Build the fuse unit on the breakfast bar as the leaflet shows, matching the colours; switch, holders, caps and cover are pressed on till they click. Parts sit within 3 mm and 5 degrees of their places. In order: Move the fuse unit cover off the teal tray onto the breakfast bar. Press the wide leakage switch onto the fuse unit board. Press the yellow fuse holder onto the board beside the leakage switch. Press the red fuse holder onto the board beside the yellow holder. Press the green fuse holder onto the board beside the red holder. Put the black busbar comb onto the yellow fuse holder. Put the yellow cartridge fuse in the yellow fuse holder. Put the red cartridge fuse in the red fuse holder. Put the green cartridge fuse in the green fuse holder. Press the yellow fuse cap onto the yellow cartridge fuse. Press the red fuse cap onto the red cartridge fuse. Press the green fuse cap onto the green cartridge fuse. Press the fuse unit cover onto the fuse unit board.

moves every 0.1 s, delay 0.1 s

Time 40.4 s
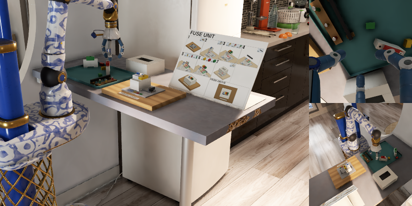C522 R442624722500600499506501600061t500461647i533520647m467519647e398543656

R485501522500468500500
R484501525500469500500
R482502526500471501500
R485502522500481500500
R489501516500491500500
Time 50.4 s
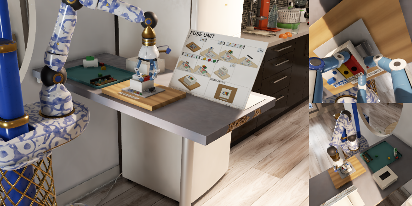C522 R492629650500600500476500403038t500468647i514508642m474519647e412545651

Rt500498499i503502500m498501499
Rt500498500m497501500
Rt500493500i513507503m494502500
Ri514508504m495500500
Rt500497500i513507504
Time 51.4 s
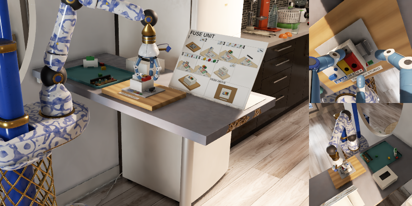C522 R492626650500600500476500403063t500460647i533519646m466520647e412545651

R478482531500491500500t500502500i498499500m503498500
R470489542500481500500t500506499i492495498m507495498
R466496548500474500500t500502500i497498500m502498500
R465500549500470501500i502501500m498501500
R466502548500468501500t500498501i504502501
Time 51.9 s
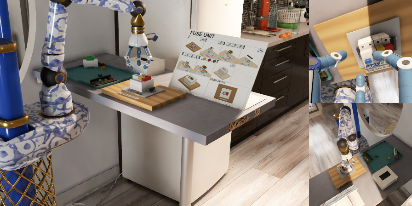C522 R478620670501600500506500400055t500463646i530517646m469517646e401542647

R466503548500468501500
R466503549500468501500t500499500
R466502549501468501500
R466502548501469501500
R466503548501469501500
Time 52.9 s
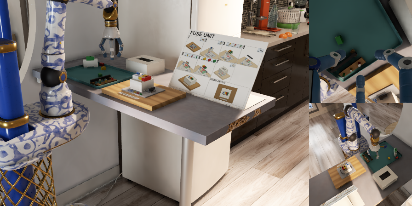C522 R441622721501600499594499466061t500461647i533519647m466519646e396542654

R467503549500468501500
R466502549500469501500
R466502549501469500500
R466503549501468500500
R467503549501468500500
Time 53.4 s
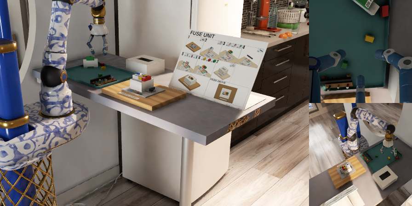C522 R421624750500600499595500530061t500461647i533519647m466519646e398548673

R468502548501472501500
R470502543501479501500
R476502534501487500500
R484501524
R492500513
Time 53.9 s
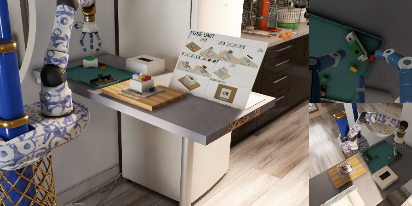C522 R407625770500600499580500559061t500461647i533519647m466519646e398556689

R497500505501500500500
hold
hold
hold
R501503499
R500508498
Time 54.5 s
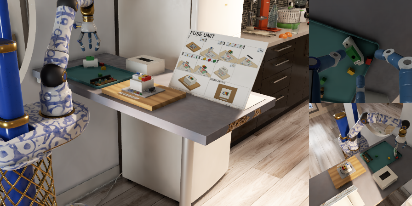C522 R406625771500600500580500559061t500461647i533519647m466519646e397557689

R500516498500499500500
R500521499
R500520499500499500500
R500516499t500503500i497499500m502499500
R500511499t500509500i492496500m507496500
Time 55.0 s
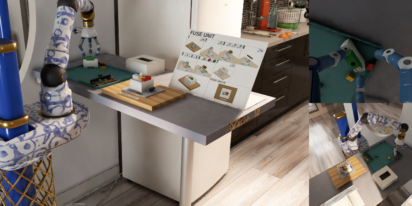C522 R406633771500600500580500560061t500461647i533519647m466519646e398557690

R500507500t500512500i489494500m510494500
Rt500512500i489494500m510494500
Rt500502499i498499499m502498499
Rt500505497i496498497m507494497
Rt500509495i493495495m512490494
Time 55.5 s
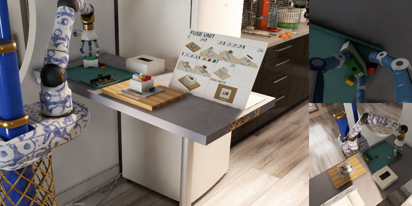C522 R406636770500600500580500560044t500469648i522513647m472518647e398558690

Rt500510496i491495496m513490495
Rt500512497i492495497m513489495
R500499500m511487496
R500495500i498499500
R501489499m509485495
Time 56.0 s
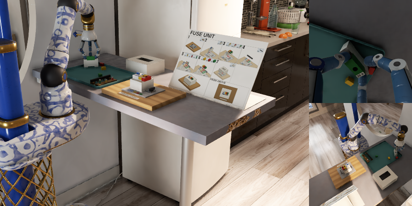C522 R406636770500600500580500560036t500470646i513508642m475520646e398558690

R505480493
R511474484500502500500
R522476469500510500500
R531480457499518500500
R536484450499525500500m509484495
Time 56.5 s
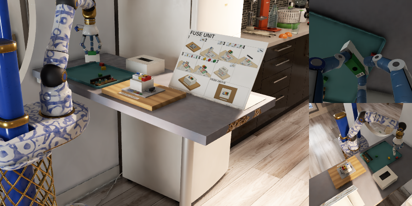C522 R411627764500600501583499556036t500470647i513508642m474519646e398553683

R537487448500529500500
R538488447500531500500
R538489446499532500500
R538490447499532500500
R538489447499532500500
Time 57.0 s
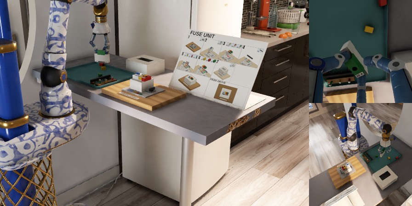C522 R431620737500600501600500508036t500469647i513508642m474518646e397544662

R538489447499532500500
R538490447499533500500
R538490448499533500500
R539489448499532500500m508484495
R539489448499532500500
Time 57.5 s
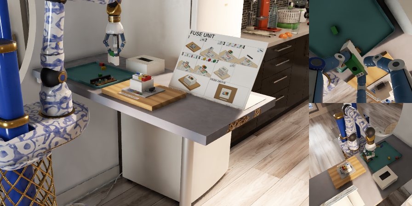C522 R451614709500600501587500451036t500469647i513508642m474518646e395541649

R538490447499532500500
R538490447499532500500
R538489448499532500500
R539489448499532500500
R539490448499532500500
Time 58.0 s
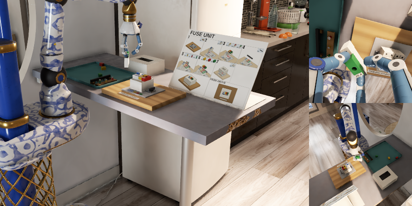C522 R473608679499600501541501409036t500469647i513508642m472517646e399542646

R538492447499532500500
R538495447499531500500
R537504449499528499500
R534516454498524499500
R522530471499515499500
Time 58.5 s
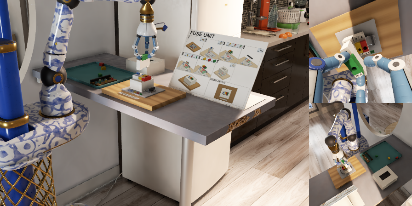C522 R491606654499600501492501400037t500469647i513508642m472517646e410544650

R509540488499506499500
R501534498
R500522501
R500510501
hold
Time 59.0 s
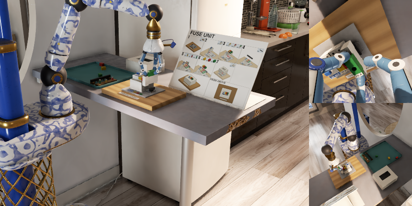C522 R497622646499600500478499402037t500469647i513508642m472517646e416546651

hold
hold
R498504503500500499500
R496507505500499498500
R496510504
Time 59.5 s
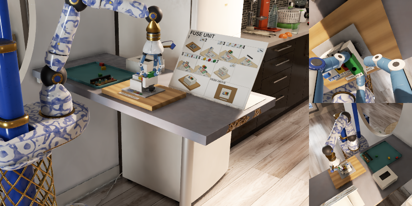C522 R496624647500600500479500402037t500469647i513508642m472517646e415546651

R498510502499500499500
R500507501
hold
hold
hold
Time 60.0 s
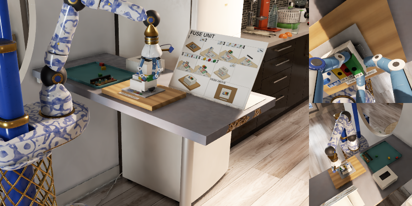C522 R496627647502600499479499402037t500469647i513508642m472517646e415546652

R500501500
R500502499
R500503499
R500504500
R500506500
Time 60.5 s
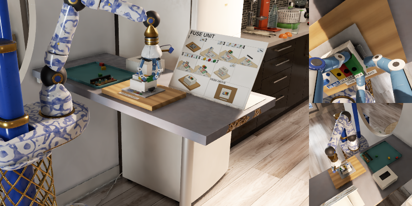C522 R496628647502600499479499402037t500469647i513508642m472517646e415546652

R500508500
R500509500
R500510500
R500510500
R500509500m514491495
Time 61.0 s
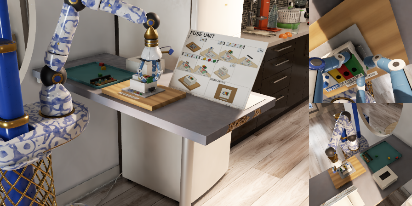C522 R496629647502600499479500402036t500470646i513508642m472517646e415546652

hold
R500508499
R500504499
R499501499
R499498499
R500496499
hold
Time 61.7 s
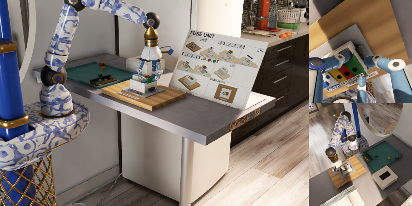C522 R495629648502600499479500402036t500470646i513508642m473519645e415546652

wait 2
Rt500506498m507494498
Rt500501500m501500500
Rt500499500i501501500m499500500
R499498500t500499500i502501500m499501500
Rt500498499i503502500m498501499
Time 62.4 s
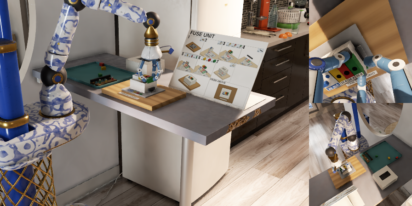C522 R496629647502600498479499402038t500468647i513508642m472520646e415546652

Rt500498499i503502500
Rt500493499i513507502m493503500
Rt500493500i515509504m494501501
Rt500496500i514508504m496500501
Ri509505502m500498500
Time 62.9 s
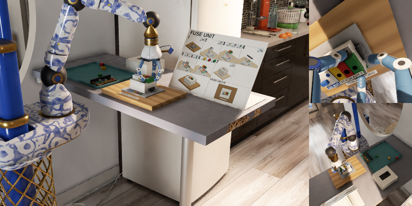C522 R495628647502600499479499402054t500462646i524514644m467522646e415546652

R500496500t500499500i506503501m500499500
R500490500i504502500
R495484504500498500500
R485481512500494500500i502501500
R477484518500486501500t500494500i506503500m495503500
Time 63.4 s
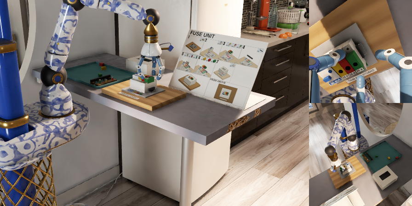C522 R494624649502600499481499402064t500460646i534520646m466520646e411544650

R474491520500476501500t500489500i510506500m490505500
R475497520500470501500t500484500i514508500m486508500
R476500520501468501500t500483500i516509500m484509500
R477501519501468501500t500482500i516509500m484509500
R478502519500468501500t500485500i516509500m484509500
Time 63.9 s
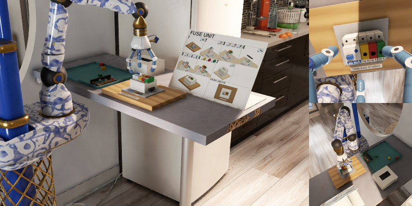C522 R482620658502600500522499403095t500444647i547527647m453528647e401542646

R477502519500469501500t500482500i516509500m484509500
R477502519500469501500t500483499i515509499m485509499
R477502518500468501500t500489499
R477502519500468501500t500495499
R477502519501469501500t500498500
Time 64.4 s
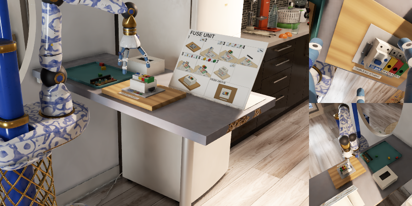C522 R470621668501600500573499432142t500418646i571541646m429541646e393541641

R478502519501469501500t500499500
R478503518500468501500
R477503518500468501500
R477502519500468501500
R477502519500469500500
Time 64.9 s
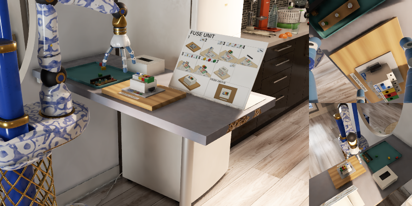C522 R456623679500600501599500489142t500416646i572542646m428542646e388541636

R478502518500469500500
R477502518500469501500
R477502519500468501500
R478503519500468501500
R478503518500468501500
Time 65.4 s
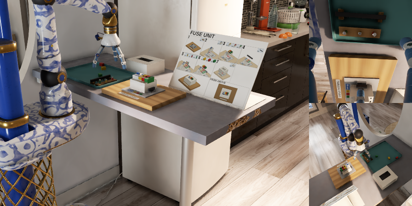C522 R444624690500600500589500546142t500416646i572542646m428542646e386541634

R477502518500469501500
R477502519500469500500
R477502519500468500500
R477502520500469501500
R475502521500471501500
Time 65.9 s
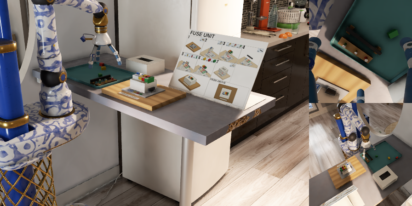C522 R432625700500600500548500588142t500416646i572542646m428542646e387541635

R477503519500478500500
R482502514500488500500
R489501509501495501500
R495500504501499501500
hold
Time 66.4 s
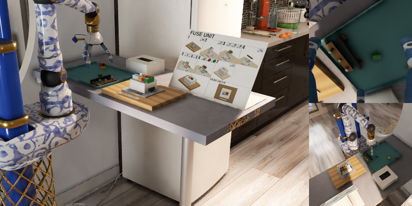C522 R422626707500600499522500598142t500416646i572542646m428542646e387541637

hold
hold
R501505501
R502513501
R502524501
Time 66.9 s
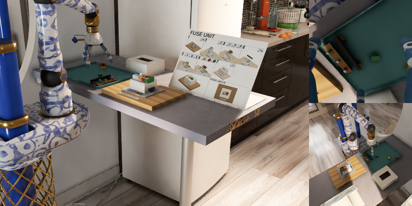C522 R422629708500600500523500597142t500416646i572542646m428542646e388541638

R501533501
R500533501
R500527500t500505501i498498501m503498501
R500518499t500510501i493496501m508495501
R500510499t500513501i490494501m510494501
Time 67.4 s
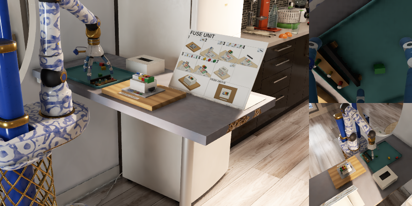C522 R423643708500600499523501597142t500419646i572541646m429541646e390541644

R500504500t500508500i489494500
Rt500501501i499500501m503497502
Rt500504503i498499503m508492505
Rt500508504i494496504m513489506
Rt500509503i491495503
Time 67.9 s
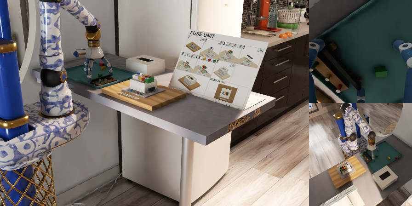C522 R423645708500600500523500597137t500422647i563537649m433541647e390541645

Rt500511502i492495501m513490503
R500500500m512489503
R500496500m511488503
R500490500t500510502
R502479498
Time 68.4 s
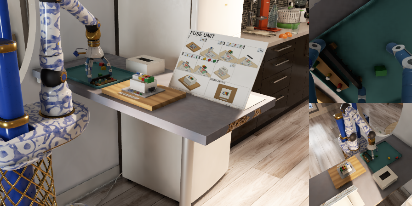C522 R423643708500600500523500597128t500423647i553531650m436542647e390541644

R506470495500499500500m509486503
R518468485500491500500
R530470475500482500500
R537476469499475500500
R538481467499471500500t501510503m508486503
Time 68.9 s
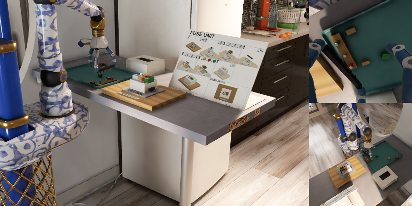C522 R432629700500600501505499600128t500423647i553531650m435541647e388541636

R539484467499469500500
R539486466499469500500e505500495
R539487467499469499500
R540487467499469499500
R540487466499469499500
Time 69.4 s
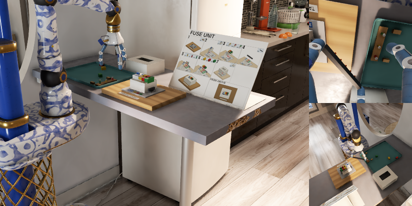C522 R455620681500600501446499584128t500422647i553531650m434540647e389541633

R540487466499469499500
R540487466499469499500
R540489466499469499500
R541493465500469499500t501511502m508486503
R540498466500470499500
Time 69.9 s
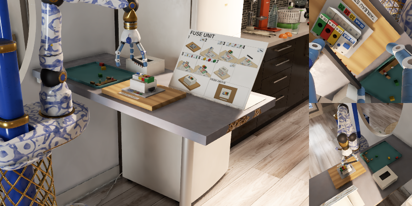C522 R473614664500600501412500547128t500422647i553531650m434540647e394541640

R531513474499479499500
R519526484499488499500
R508527493
R503519498
R500510500t501511503m510487503
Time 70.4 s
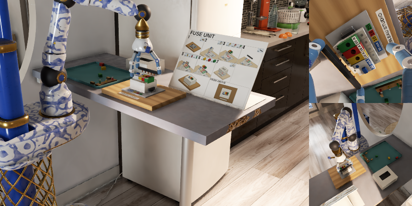C522 R485623655500600500402500522129t500422646i553531650m433539647e405543651

R500503500
hold
hold
R500503500500499500500t501511502
R500505500t501511502
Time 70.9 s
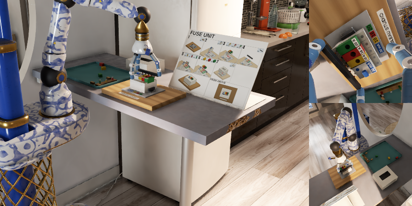C522 R485624655501600500402501522129t500422647i553531650m433539647e405543651

R500503500499499501500t501511502
Rt501510503
Rt501510503
R500500499t501510503
Rt501511502
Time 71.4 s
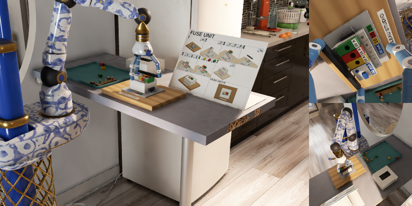C522 R485626654500600499402500520129t500422647i553531650m433539646e405543652

R500501500t501511502
R499502500500501499500t501511502
R499503500t501511503
R500503500t501511503
R501504500t501511503
R500505500t501511503
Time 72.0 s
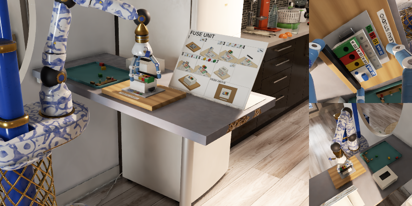C522 R485627654500600499402501521129t500422647i553531650m433539646e405543652

R500505500t501510502
R500504500t501510502
Rt501511502
Rt501511503
Rt501511503
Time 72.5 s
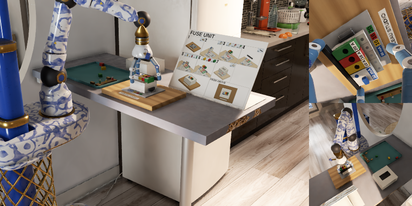C522 R485629654501600499402501521129t500422647i553531650m433539646e406543652

Rt501510503
Rt501508502m508491503
Rt500503501m502497501
Rt500499500m499500500
Rt500499500i501501500m499500500
Rt500498500i502501500m498500500
Rt500498500i503502501m498501501
Rt500495499i508505500m495502499
Rt500495499i513507497m496502498
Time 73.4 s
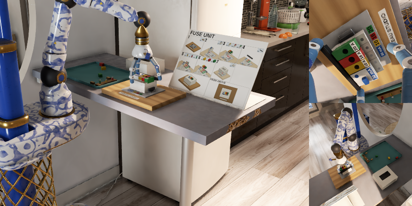C522 R485629654501600499402501521135t500419646i555532651m430541646e406543652

R500500500t500497499i513507496m499501499
Rt500501500i510506496
R500499500t500501500i507504497
R500494500t500499499i505503497m499500499
R500486500m499500500
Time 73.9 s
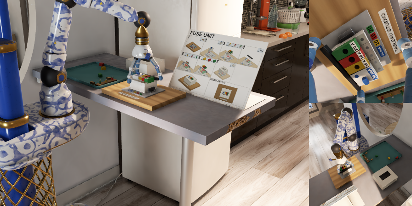C522 R485629654500600499402501521142t500416645i570540647m427543645e406543652

R498473502
R492465506500501500500t500507502i498499501m501499501
R476475519500506501500t500513502i493496502m506496502
R461490533500511501500t500516502i491495502m511494502
R454503540500514500500i490495501
